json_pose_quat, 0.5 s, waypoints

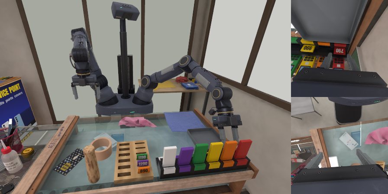R 387 -182 1101, 0 0 -100, 0 100 0, 110. L 666 501 989, 57 3 -82, -6 100 0, 48. Base. Camera 1100 83 1405, -91 8 -40, 8 100 2
{"right": {"position": [0.387, -0.182, 1.101], "rotation": [0.001, 0.000, -1.000, 0.001], "gripper": 0.110}, "left": {"position": [0.666, 0.501, 0.989], "rotation": [0.300, -0.028, 0.954, 0.009], "gripper": 0.048}, "base": [0.000, 0.000, 0.000]}

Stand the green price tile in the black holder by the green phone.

{"right": {"rotation": [0.000, 0.001, -1.000, 0.000]}, "left": {"position": [0.656, 0.317, 0.994], "rotation": [0.299, -0.028, 0.954, 0.008], "gripper": 0.057}}
